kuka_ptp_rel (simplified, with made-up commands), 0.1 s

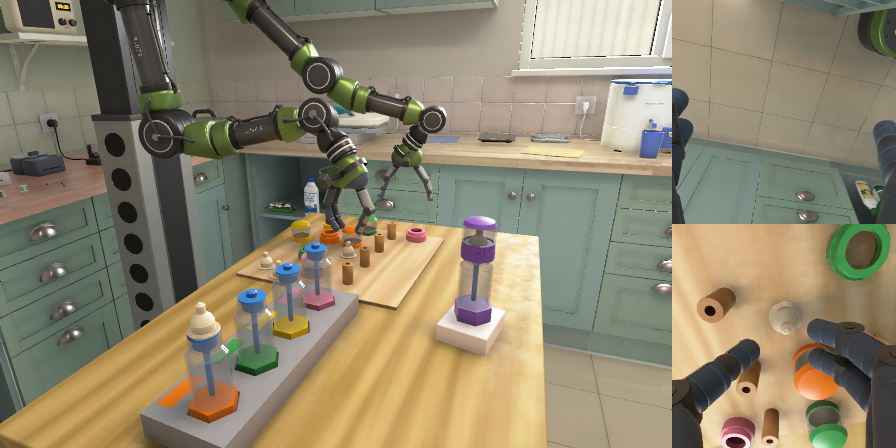R joints -5 0 102 -17 -65 -154, 528 -211 940, 0 0 -100, -94 33 0, 34, tips 0 -26 145, 12 25 147, -12 25 146. L joints 0 39 36 0 -116 0, 601 221 895, 0 0 -100, -100 0 0, 126, tips 0 75 145, 12 -74 147, -12 -74 147. Torso joints 765. Base. Camera 748 -1087 1262, -26 91 -33, 96 26 -2

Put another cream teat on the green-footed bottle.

R: GRIP(33.7)
